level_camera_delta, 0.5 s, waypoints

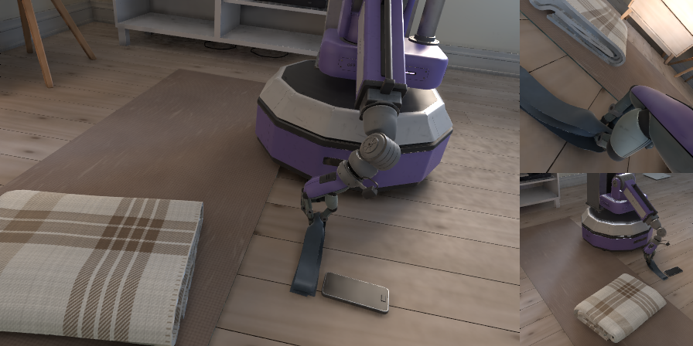R 178 582 730, 0 100 0, -99 0 17, 1, tips 15 34 121, 24 50 120, 6 50 124, -8 28 66, -17 31 58. Camera 635, 4 53 85, 100 -8 0

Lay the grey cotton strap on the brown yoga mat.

R479383453499496500499t507543474i493479489m496476484r500500497l500501499
